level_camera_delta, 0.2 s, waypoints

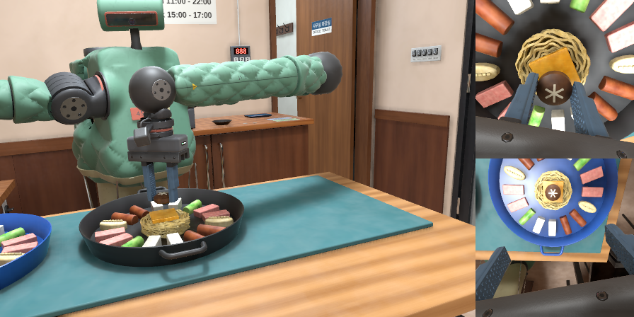R -521 22 608, 0 100 0, -81 0 -58, 110. L -162 226 718, 0 100 0, -95 0 31, 38. Base. Camera 313, -1 22 98, 100 5 0

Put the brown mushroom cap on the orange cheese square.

R500500500 L499511500500500500499 B500500500
